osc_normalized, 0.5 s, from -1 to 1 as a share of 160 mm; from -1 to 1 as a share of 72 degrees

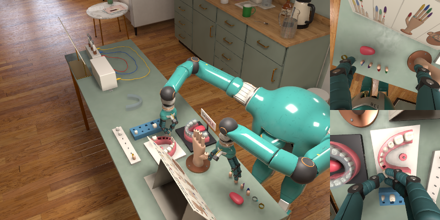R 382 -470 933, 0 -1 -100, 95 -33 1, 0, tips 0 -9 145, 12 8 147, -12 5 146. L 431 -86 989, 0 0 -100, 0 -100 0, 126, tips 0 75 145, 12 -74 147, -12 -74 147. Base. Camera 1205 396 2039, -53 -57 -63, -71 70 -4

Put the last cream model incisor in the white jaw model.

[0.000, 0.001, -0.058, 0.000, 0.000, -0.050, 1.00, 0.000, 0.000, 0.000, 0.000, 0.000, 0.000, 0.000, 0.000, 0.000, 0.000, 0.000, 0.000, 0.000, 0.000, 0.000, -1.00, 0.000, 0.000, 0.000, 0.000, 0.000, 0.000, 0.000, 0.000, 0.000, 0.000, 0.000, 0.000]
